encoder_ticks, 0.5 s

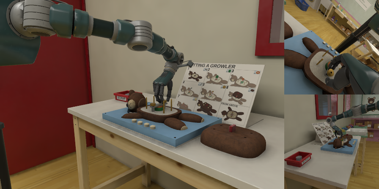R joints 79 38 -102 38 107 -109 -167, 534 -374 71, -2 -1 -100, -97 22 2, 34, tips 15 22 124, 24 72 125, 6 71 125, -10 40 66, -21 39 60. Torso joints 753. Base. Camera -390 -808 308, 84 51 -20, 51 -86 -2
2952,2478,885,2486,3270,808,151,34,15,22,124,24,72,125,6,71,125,-10,40,66,-21,39,60,753,0,0,2048

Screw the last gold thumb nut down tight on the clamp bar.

2952,2478,884,2486,3269,809,154,22,15,29,124,24,63,125,6,65,125,-10,40,66,-22,39,60,753,0,0,2048
